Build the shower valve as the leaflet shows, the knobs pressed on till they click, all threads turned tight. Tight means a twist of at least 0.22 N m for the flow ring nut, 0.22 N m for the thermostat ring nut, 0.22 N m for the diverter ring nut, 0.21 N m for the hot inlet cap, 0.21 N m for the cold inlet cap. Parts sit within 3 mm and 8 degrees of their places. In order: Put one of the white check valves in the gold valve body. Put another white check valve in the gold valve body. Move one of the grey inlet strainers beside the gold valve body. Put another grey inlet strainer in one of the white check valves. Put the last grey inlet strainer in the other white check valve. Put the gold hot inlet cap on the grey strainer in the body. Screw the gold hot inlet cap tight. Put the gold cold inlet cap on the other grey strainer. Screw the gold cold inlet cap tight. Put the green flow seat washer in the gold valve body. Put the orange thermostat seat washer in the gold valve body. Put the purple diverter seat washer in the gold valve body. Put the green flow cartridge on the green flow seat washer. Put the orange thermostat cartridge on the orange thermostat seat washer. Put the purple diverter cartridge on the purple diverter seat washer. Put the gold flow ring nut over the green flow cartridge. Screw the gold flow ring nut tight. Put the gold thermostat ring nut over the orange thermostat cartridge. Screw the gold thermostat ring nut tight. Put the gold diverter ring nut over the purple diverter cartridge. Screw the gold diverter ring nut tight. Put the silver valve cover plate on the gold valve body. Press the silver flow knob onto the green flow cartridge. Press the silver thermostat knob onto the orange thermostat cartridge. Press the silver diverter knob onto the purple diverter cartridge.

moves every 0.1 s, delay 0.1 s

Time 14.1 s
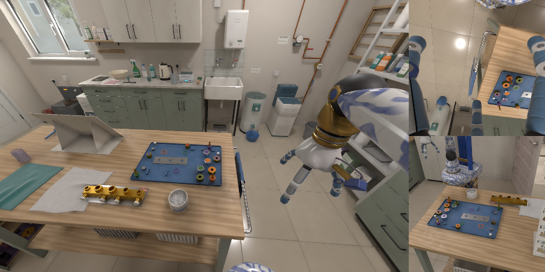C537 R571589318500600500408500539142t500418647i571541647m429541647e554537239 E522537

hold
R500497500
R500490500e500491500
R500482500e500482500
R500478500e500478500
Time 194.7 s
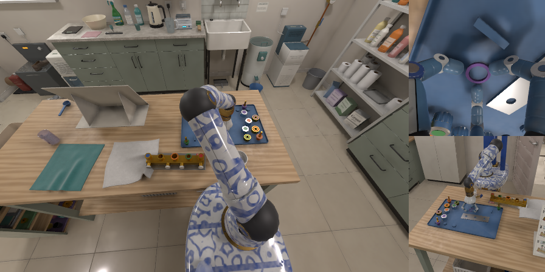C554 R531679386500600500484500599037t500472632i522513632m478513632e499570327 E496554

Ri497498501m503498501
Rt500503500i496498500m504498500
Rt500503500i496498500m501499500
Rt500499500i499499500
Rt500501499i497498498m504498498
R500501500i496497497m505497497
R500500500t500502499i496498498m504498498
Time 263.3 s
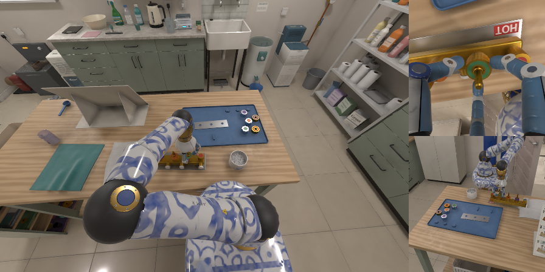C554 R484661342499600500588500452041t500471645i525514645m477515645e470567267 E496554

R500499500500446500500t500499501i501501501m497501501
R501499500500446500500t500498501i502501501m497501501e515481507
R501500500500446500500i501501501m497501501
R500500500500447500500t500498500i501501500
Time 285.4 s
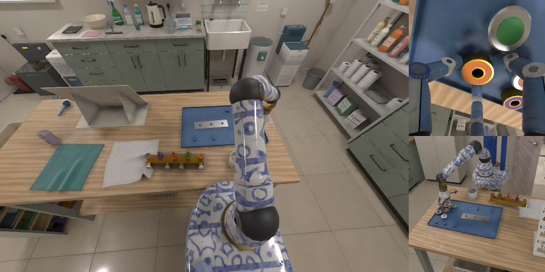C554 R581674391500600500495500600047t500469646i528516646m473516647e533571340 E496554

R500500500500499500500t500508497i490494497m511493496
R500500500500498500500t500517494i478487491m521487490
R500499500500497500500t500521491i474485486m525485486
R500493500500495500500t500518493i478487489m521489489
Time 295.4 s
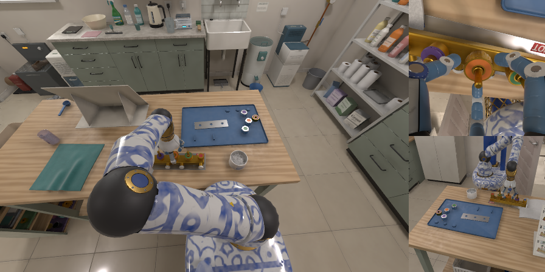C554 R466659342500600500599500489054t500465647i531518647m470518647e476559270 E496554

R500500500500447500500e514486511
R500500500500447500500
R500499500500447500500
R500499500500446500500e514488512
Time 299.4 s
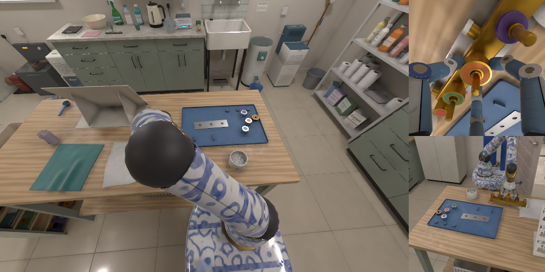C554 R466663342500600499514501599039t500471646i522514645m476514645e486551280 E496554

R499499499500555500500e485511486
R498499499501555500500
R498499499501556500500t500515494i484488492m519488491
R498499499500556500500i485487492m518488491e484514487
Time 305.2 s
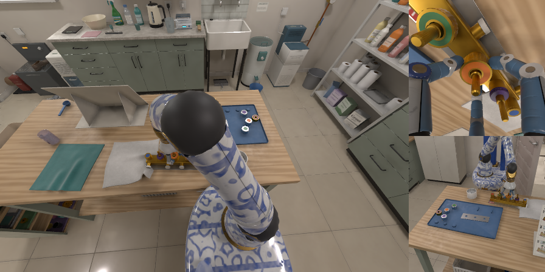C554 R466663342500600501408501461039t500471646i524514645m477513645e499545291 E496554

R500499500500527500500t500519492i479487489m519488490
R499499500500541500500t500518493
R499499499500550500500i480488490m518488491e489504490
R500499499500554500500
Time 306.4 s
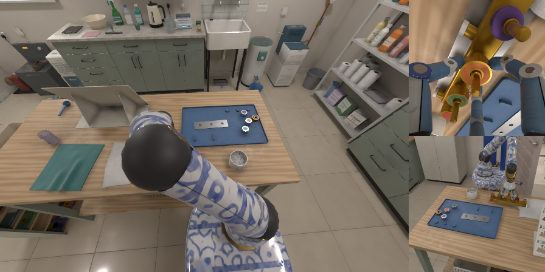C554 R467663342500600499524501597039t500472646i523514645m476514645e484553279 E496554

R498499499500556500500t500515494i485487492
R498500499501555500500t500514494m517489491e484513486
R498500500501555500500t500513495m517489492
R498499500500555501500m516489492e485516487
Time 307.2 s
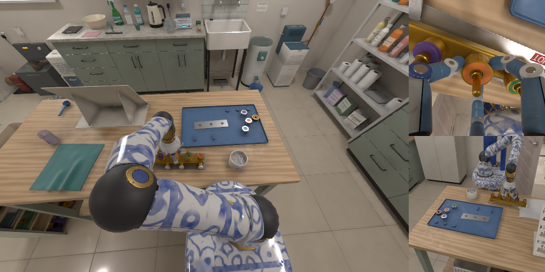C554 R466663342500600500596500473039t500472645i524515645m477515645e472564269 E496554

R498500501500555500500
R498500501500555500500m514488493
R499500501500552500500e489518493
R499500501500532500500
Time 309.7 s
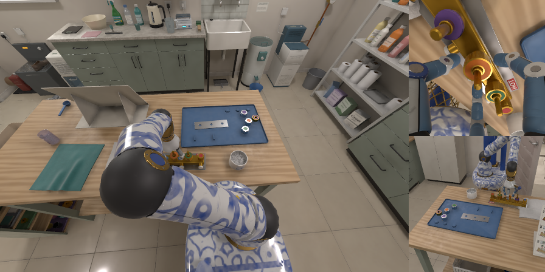C554 R466661342500600500575500566054t500465647i531517646m470518646e482554275 E496554

R500499500500447501500
R500500500500447500500
R500500501500447500500
R501499500500446500500e512493511
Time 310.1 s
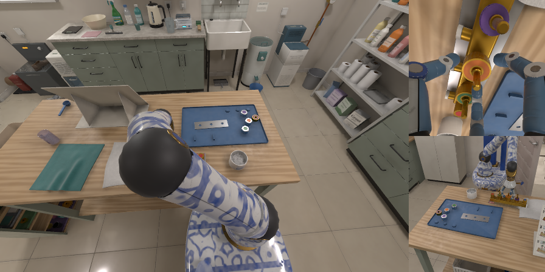C554 R466660342500600500503500600055t500464647i531518646m470518646e488549281 E496554

R501499499500446500500
R500500500500447500500
R500500501500447500500
R500500500500447500500
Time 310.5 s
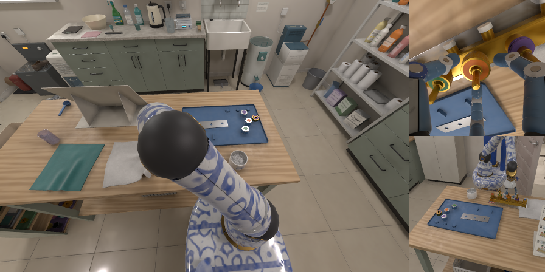C554 R466660342500600500435500576055t500464647i531517646m470518646e493547284 E496554

R500502499500447500500e508497509
R500505500500447500500
R500506500500447500500
R501506500500450500500
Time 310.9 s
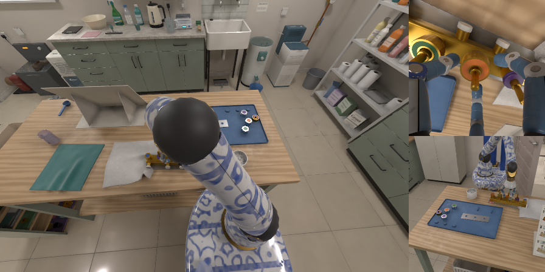C554 R466662342501600500400501494055t500464647i531518646m470518646e498545290 E496554

R500503500500470500500
R500501500500490500500
hold
hold
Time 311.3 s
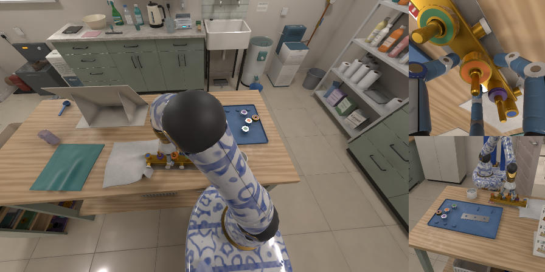C554 R466663342501600501410501456055t500464647i531518646m470518646e499545292 E496554

R500499500500502500500t500503500i498499500m502499500
Rt500505500i496498500m504498500
R500500500500502500500t500505500
R501500500500502500500t500505500i496498500m503498500
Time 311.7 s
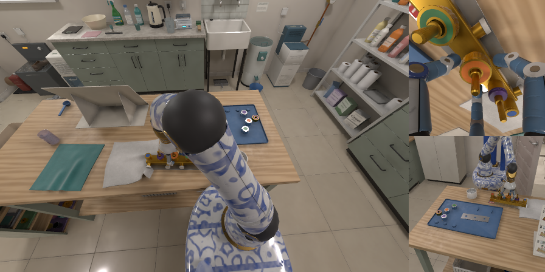C554 R466663342501600501409501458049t500468647i528516646m472517646e499545292 E496554

R500500500500502500500t500501500i499500500m500499500e498501497
R500500499500502500500t500509497i490494496m510494496e497501497
R500500499500502500500t500520492i477487489m523486489
R500500500500504500500t500530485i467481479m533481479
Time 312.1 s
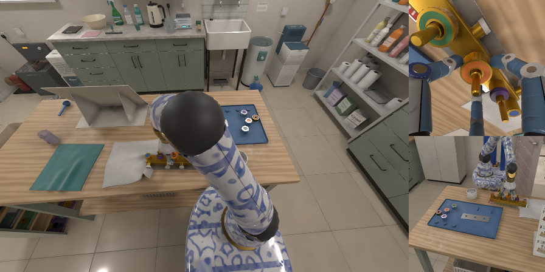C554 R466663342501600501408501461043t500469647i525515646m475514646e498545291 E496554

R499499500500514500500t500528486i469482480m530482481
R499499500500527500500t500526487i471483482m527483483
R500499500500542500500t500524489i472485484m525483485
R500499500500553500500i473485484m525484485e489504490
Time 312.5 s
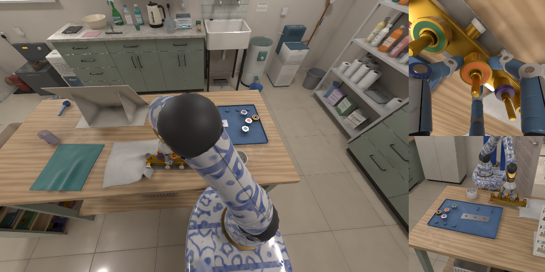C554 R466663342501600500400501491038t500471646i523513645m478514645e496546290 E496554

R499499499500557500500t500523489i474485485
R499499499500557500500t500523490m524484486
R499499499500557500500e486506488
R499499499500557500500i476485486
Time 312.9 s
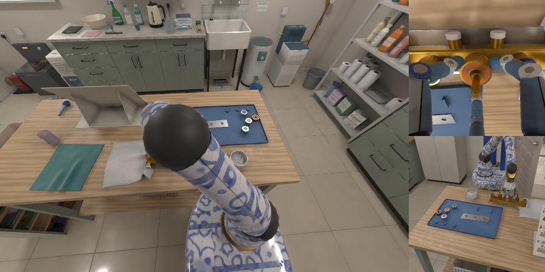C554 R466664342501600500429501571038t500471646i522514645m477514645e490549285 E496554

R499499499500557500500t500522490
R499499499500557500500i478485487e485509486
R499499499500557500500m524485486
R499499499500557500500t500521491
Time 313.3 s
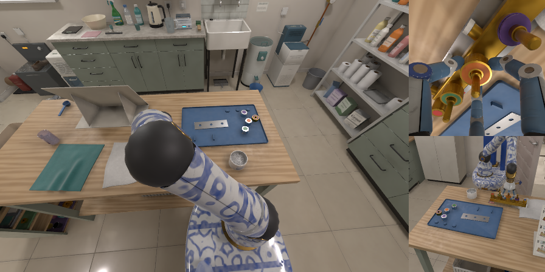C554 R466664342500600499499501600039t500472646i522514645m477514645e486551281 E496554

R499499499500557500500e484513485
R498499499500557500500
R498500499500557500500i476487487m523481486
R499500499500558500500i474490487m520477486e484516486
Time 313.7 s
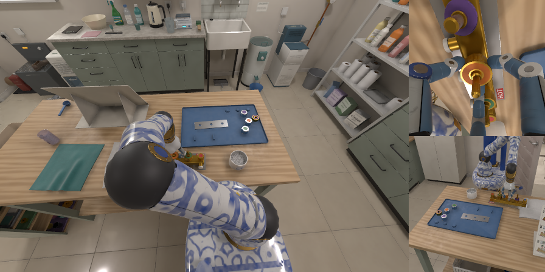C554 R466663342500600499583501556039t500473645i525510645m480520645e478558274 E496554

R499500499500558500500t500518492i474494488m517473487
R499499499500555500500t500516493i474502490m513470488
R499499498500545500500t500514494i476507492m509468489
R499500497500532500500t500513495i478510494m506467490e491512491
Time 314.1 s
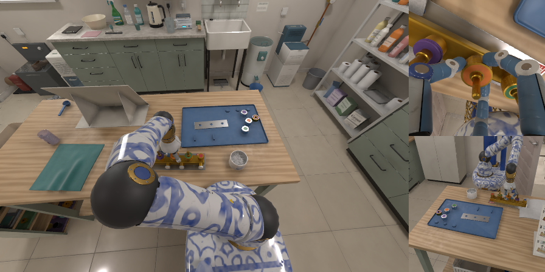C554 R466663342499600500597501476038t500474645i524503644m483525644e472564269 E496554

R498500497500517500500t500511496i479513495m505468492
R499500498t500512496i475512493m510471490
Rt500512495i469500487m523485487
Rt500508496i474498489m521500493
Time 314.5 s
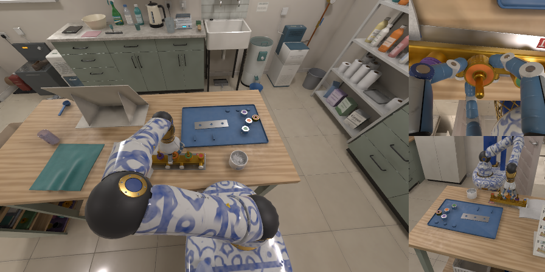C554 R466663342499600501590501457037t500478644i525514646m472497642e471566267 E496554

Rt500504498i484495494m513501497
Rt500501500i494500499m505501500
Rt500499500i500501500m499500500
R502500498499499500500t500499500i500502500m498500500
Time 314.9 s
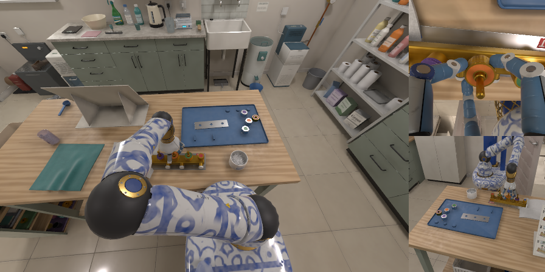C554 R466663342499600501590501456038t500476645i527514646m473497643e470566268 E496554

R502500498499498500500t500499500i500502500m498501500
R502494499t500499500i500502500m498502500
R502487499500499499500t500494500i503503500m496506501
R501477500500498499500t500492501i504503500m497512503
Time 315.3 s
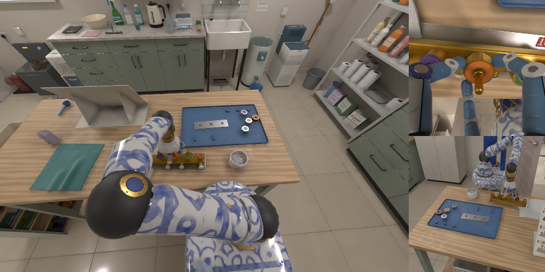C554 R466660342500600500591500458045t500473645i529517646m470500643e472565267 E496554

R503468502500495500500t500492501i503502500m498512503
R516465511500485500500i501500500m499511502
R532467520500476500500t500498501m501508501
R542475527500473500500m501506501
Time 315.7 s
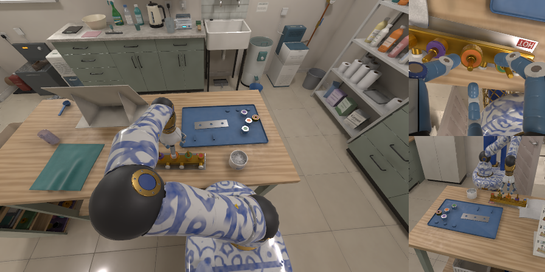C554 R471647345499600500596501473054t500465646i532518646m468512646e477559267 E496554

R547484529500472499500i499500500e521483529
R549490530500472499500e519487532
R550493531500472499500m500501500e521489534
R550495531500472499500e522492534
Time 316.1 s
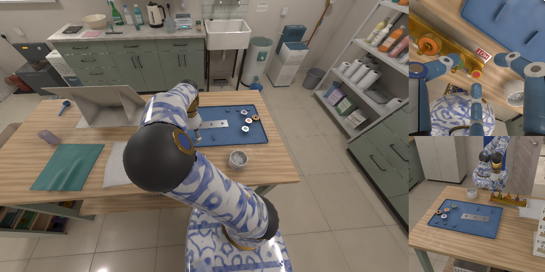C554 R495641359499600500598501521055t500465647i531518646m469517646e490549284 E496554

R550497531500472500500e522495534
R550498531501472500500e521498534
R550499531501472500500
R550500530501472499500
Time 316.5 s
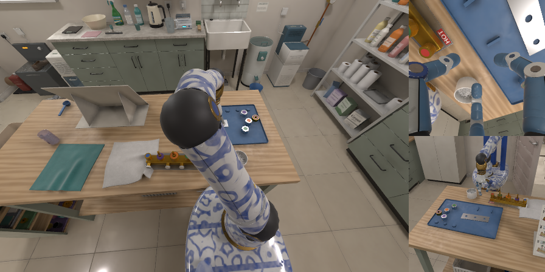C554 R515640371499600499583501556055t500465647i531518646m469518646e497548296 E496554

R550500530501472499500
R550501531500472500500
R550503531500472500500e524513536
R550504531501472500500e525514534
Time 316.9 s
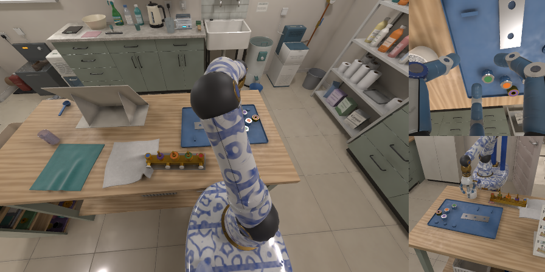C554 R540640387500600498546501589055t500465647i531518646m469518646e511552316 E496554

R549504530501471500500e529516533
R549506530501471500500e532518532
R549509530502472500500e534521531
R549513530502472500500e536525530
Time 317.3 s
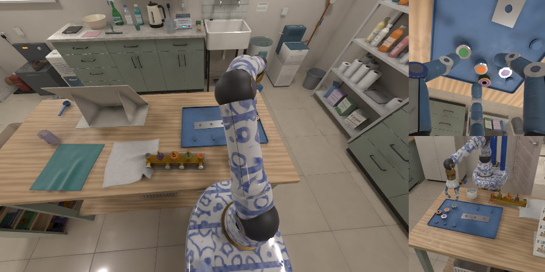C554 R562643400500600499504501600055t500465647i531518646m469518646e525561331 E496554

R547517530501472500500
R544524528501472500500
R539531524502473500500
R527533516502477500500
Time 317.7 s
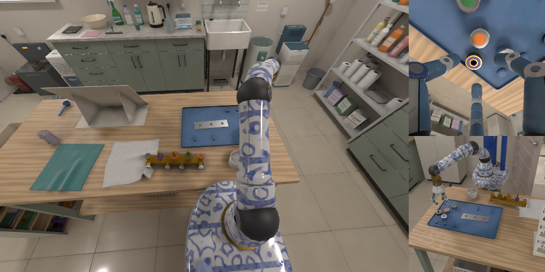C554 R580652411500600498467502594055t500465647i531518646m469518646e538572341 E496554

R514532510501482500500
R506525505501487500500
R502517502501492499500
R499508500501496499500
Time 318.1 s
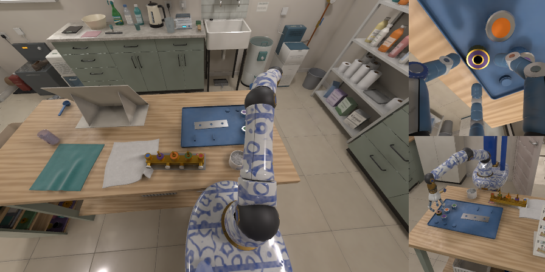C554 R586664414500600499444501583055t500465647i531518646m469518646e548582346 E496554

hold
R500500500
hold
R500500500
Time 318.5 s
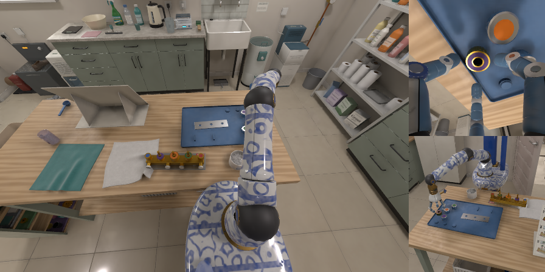C554 R586666414501600499442501582055t500465647i531518646m469518646e547583346 E496554

R500504500500501500500
R500508501500502500500
R500511501
R500512501500501500500
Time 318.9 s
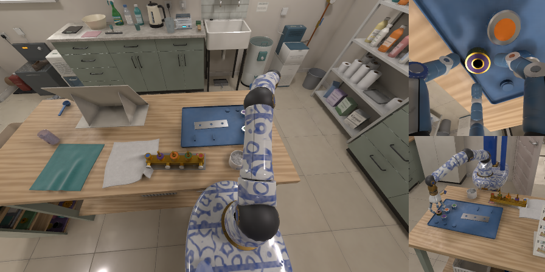C554 R586669415501600499444501583055t500465647i531518646m469518646e547584347 E496554

R501510500
R501507500
R500505500
R499503500
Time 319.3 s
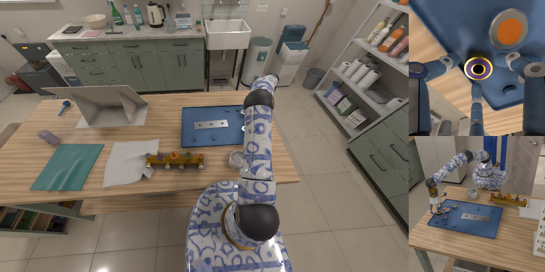C554 R586672415501600499444501583055t500465647i531518646m469518646e548586347 E496554

hold
R500500500
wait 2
Rt500503500i498499500m502499500
R500500500500499500500t500505500i496497500m504498500
R500500500500498500500t500505500
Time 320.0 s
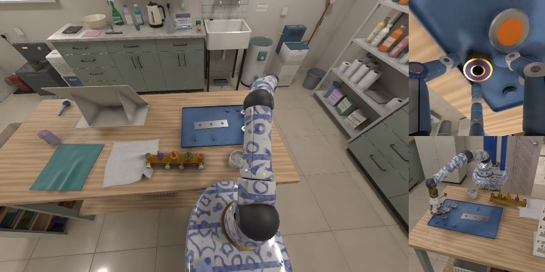C554 R586673415501600499444501583053t500466647i530517646m470517646e548586347 E496554

R500500500500498500500t500505500i496498500m504498500
R500500499500498500500i496498500m504498500
Rt500508498i490494497m510494497
R500499500500498500500t500518492i477487489m522487489
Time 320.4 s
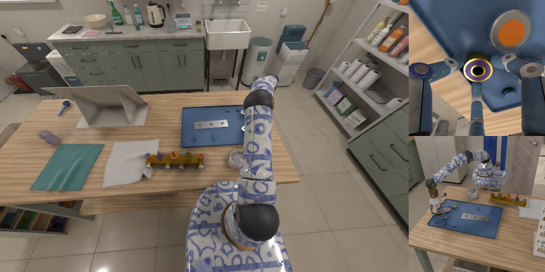C554 R586673415501600499441501581042t500472647i525515647m475515646e548586347 E496554

Rt500515494i481489491m518490492
R499493500501496500500t500511496i487492494m513493495
R498487499501493500500t500508497i489493495m511494495
R494477497500489500500t500508497i491494496m509494496e494487496
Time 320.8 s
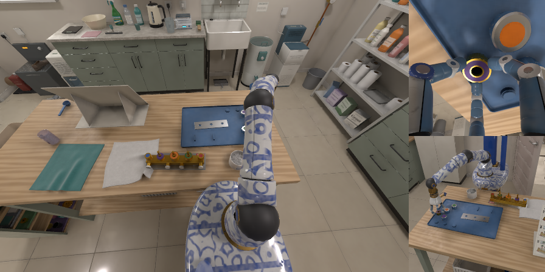C554 R586672415501600500438501579035t500475646i522513645m478513645e548585347 E496554

R489470494499484500500t500507498i492495497m508495497
R476466487500479500500t500506498i493496497
R463466480500475500500m507496497
R455471475499473500500t500506498i494496498
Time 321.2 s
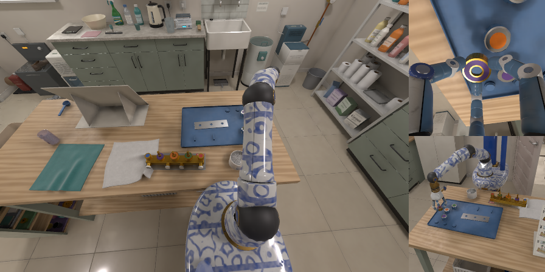C554 R580660412501600500421500562036t500474646i522513646m477513646e543575342 E496554

R451479474499472500500m506496498
R449485473499472500500i495496498
R449488471499472500500t500505498e478472470
R448491471499472500500i495497498e480476471
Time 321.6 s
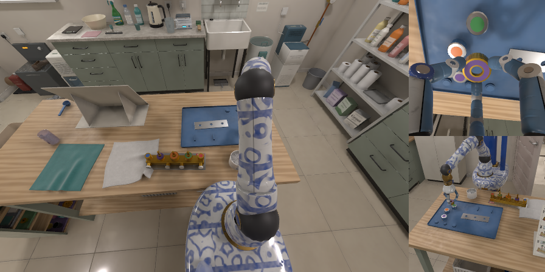C554 R559650401501600501403500524037t500474646i523513646m477513646e532558329 E496554

R448493472499472500500m505497498e484479472
R448495472499472500500
R448495472499473500500
R448496472499473500500m506496497
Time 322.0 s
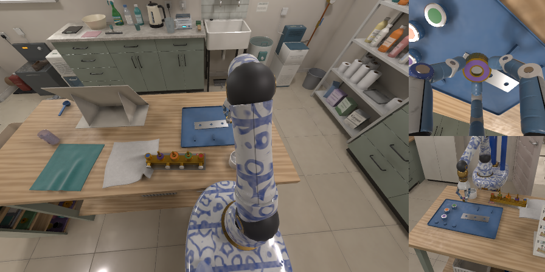C554 R533647387501600501403501475037t500474646i523513646m477513646e524546313 E496554

R448497471499472501500i494496497m507496497
R448497472499472501500t500506498
R449497472499473500500t500507498i492495497m508495497
R448498472500473500500t500508497i491495496m509494496
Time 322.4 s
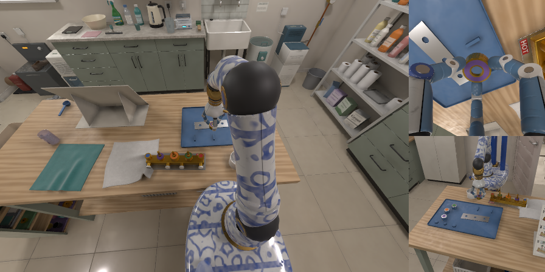C554 R513646376500600501419501441037t500474646i523513645m477513645e522542306 E496554

R448499472500473501500i490494496
R449499471499472501500i491494496e488499489
R449499472499472500500
R448499472500473500500
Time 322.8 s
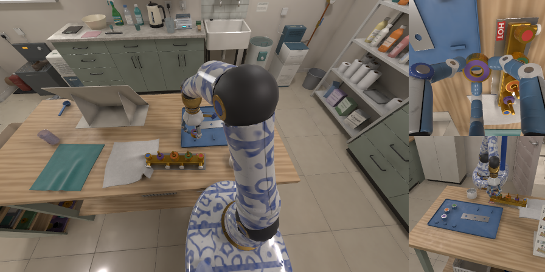C554 R489645364500600501451501413036t500474646i522513645m477513645e517541300 E496554

R449499472500473501500
R449499472499473501500
R450499472499474501500
R457500477500477501500
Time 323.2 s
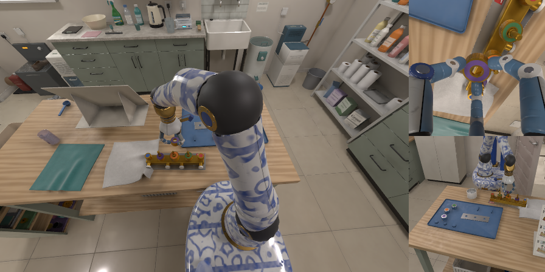C554 R463645350500600500496500400036t500474646i523513645m477513645e510542297 E496554

R467500482500482501500
R477499487500488501500
R485499492500492500500
R493500496
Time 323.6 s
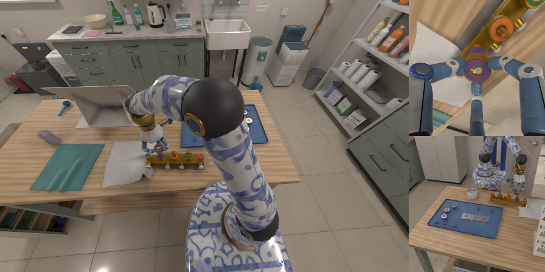C554 R450645343500600501521501402036t500474646i523513645m477513645e505544298 E496554

R498500499500499501500
hold
R501499500
hold
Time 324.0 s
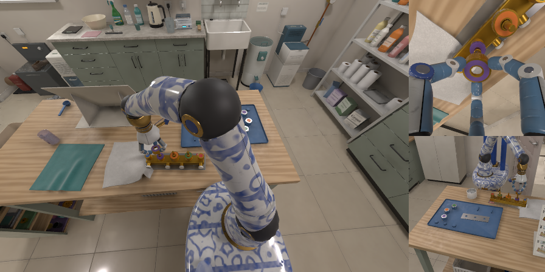C554 R448645342500600501524501403036t500474646i523513645m477513645e505544298 E496554

R500501500502500499500
R500504500504500497500
R500507500504500497500
R500510501503500498500
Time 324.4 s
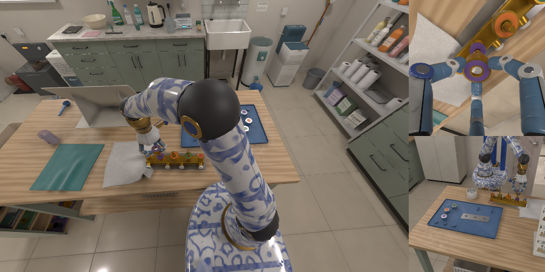C554 R449646342502600504524504403036t500474646i523513645m477513645e504545297 E496554

R501514501
R501518500e492505501
R500516500
R500512499
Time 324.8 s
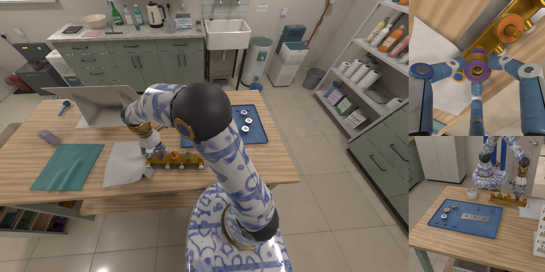C554 R449653342504600506524505403036t500474646i523513645m477513645e500547298 E496554

R501509500
R500507500
R500506500
R500506500
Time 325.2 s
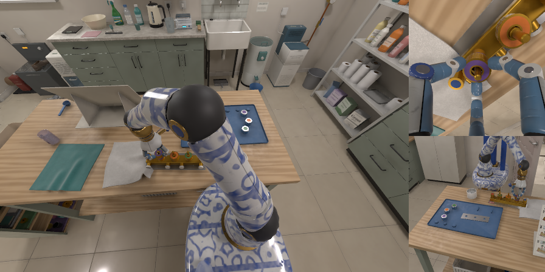C554 R449657342504600506524505403036t500474646i523513645m477513645e499548298 E496554

R500506500
R500505500
R500505499t500509497m510493496
R500505500t500510496i489494496m511492495
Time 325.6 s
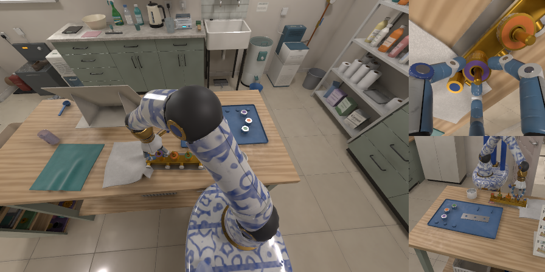C554 R449659343503600506524505403036t500474646i523513645m477513645e498549299 E496554

Rt500511495i487493495m512491494
Rt500510496i487491494
hold
Ri486490494m513490494
R500500500500503500500t500511496i485490494
